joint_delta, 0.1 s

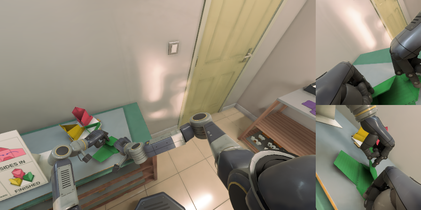R joints 10 59 -111 89 4 -47 84, 428 134 26, 15 20 -97, 78 58 24, 0, tips 21 44 81, 17 50 125, 6 44 74, -10 40 66, -22 39 59. L joints 43 11 -24 91 54 -73 -57, 501 206 54, 21 -27 -94, -76 56 -33, 0, tips 21 -44 80, 17 -49 125, 6 -43 75, -10 -40 66, -22 -39 59. Torso joints 589. Base. Camera 110 -20 674, 70 -17 -70, -23 -97 0

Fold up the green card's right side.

R496497499488501504500500t500500500i497512502m500500500r500500501l500500500 L519497513529506461503500t500500500i500499500m500500500r500500500l500500500 B500500500
